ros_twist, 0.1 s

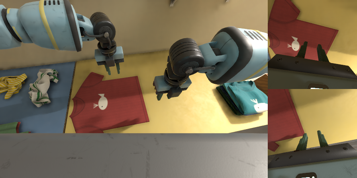R 390 -129 136, 0 0 -100, 17 -99 0, 35. L 531 100 137, 0 -1 -100, 18 -98 1, 35. Base. Head 0 58. Camera 190 0 517, 53 0 -85, 0 -100 0

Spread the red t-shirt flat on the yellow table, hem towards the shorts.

right_twist: {linear: {x: -0.020, y: 0.025, z: -0.040}, angular: {x: 0.00, y: 0.00, z: 0.00}}
right_gripper: {position: 0.035}
left_twist: {linear: {x: 0.025, y: -0.045, z: -0.040}, angular: {x: 0.00, y: 0.00, z: 0.00}}
left_gripper: {position: 0.035}
cmd_vel: {linear: {x: 0.000, y: 0.000}, angular: {z: 0.00}}
head: {pan: 0.00, tilt: 0.00}
